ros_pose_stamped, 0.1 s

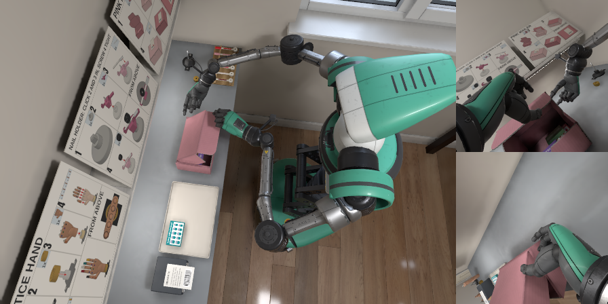R 657 -161 98, 14 97 -21, 48 -25 -84, 41, tips 15 9 125, 15 85 125, 6 44 74, -10 40 66, -21 39 59. L 509 -81 213, 63 -31 -71, -64 31 -70, 28, tips 15 -17 124, 15 -76 126, 7 -44 74, -10 -40 66, -21 -39 60. Base. Camera 440 517 1324, 2 -38 -92, -99 -12 3
right_pose: {position: {x: 0.6572, y: -0.1612, z: 0.0977}, orientation: {x: -0.763, y: -0.154, z: -0.210, w: 0.592}}
right_gripper: {position: 0.0410}
right_thumb: {thumb_x: 0.0149, thumb_y: 0.0085, thumb_z: 0.1247}
right_index: {index_x: 0.0150, index_y: 0.0853, index_z: 0.1251}
right_middle: {middle_x: 0.0061, middle_y: 0.0438, middle_z: 0.0741}
right_ring: {ring_x: -0.0099, ring_y: 0.0401, ring_z: 0.0658}
right_little: {little_x: -0.0215, little_y: 0.0390, little_z: 0.0595}
left_pose: {position: {x: 0.5087, y: -0.0812, z: 0.2129}, orientation: {x: -0.492, y: 0.783, z: -0.324, w: 0.201}}
left_gripper: {position: 0.0278}
left_thumb: {thumb_x: 0.0149, thumb_y: -0.0171, thumb_z: 0.1244}
left_index: {index_x: 0.0149, index_y: -0.0762, index_z: 0.1259}
left_middle: {middle_x: 0.0066, middle_y: -0.0436, middle_z: 0.0739}
left_ring: {ring_x: -0.0099, ring_y: -0.0402, ring_z: 0.0661}
left_little: {little_x: -0.0211, little_y: -0.0388, little_z: 0.0600}
base: {forward: 0.0000, left: 0.0000, turn_left: 0.000}

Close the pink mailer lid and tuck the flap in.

right_pose: {position: {x: 0.6570, y: -0.1471, z: 0.0942}, orientation: {x: -0.764, y: -0.158, z: -0.213, w: 0.589}}
right_gripper: {position: 0.0412}
right_thumb: {thumb_x: 0.0149, thumb_y: 0.0084, thumb_z: 0.1247}
right_index: {index_x: 0.0150, index_y: 0.0856, index_z: 0.1259}
right_middle: {middle_x: 0.0057, middle_y: 0.0430, middle_z: 0.0738}
right_ring: {ring_x: -0.0099, ring_y: 0.0401, ring_z: 0.0653}
right_little: {little_x: -0.0213, little_y: 0.0390, little_z: 0.0588}
left_pose: {position: {x: 0.5035, y: -0.0793, z: 0.1915}, orientation: {x: -0.488, y: 0.785, z: -0.325, w: 0.200}}
left_gripper: {position: 0.0279}
left_thumb: {thumb_x: 0.0150, thumb_y: -0.0167, thumb_z: 0.1244}
left_index: {index_x: 0.0148, index_y: -0.0764, index_z: 0.1259}
left_middle: {middle_x: 0.0066, middle_y: -0.0430, middle_z: 0.0735}
left_ring: {ring_x: -0.0100, ring_y: -0.0402, ring_z: 0.0656}
left_little: {little_x: -0.0208, little_y: -0.0393, little_z: 0.0597}
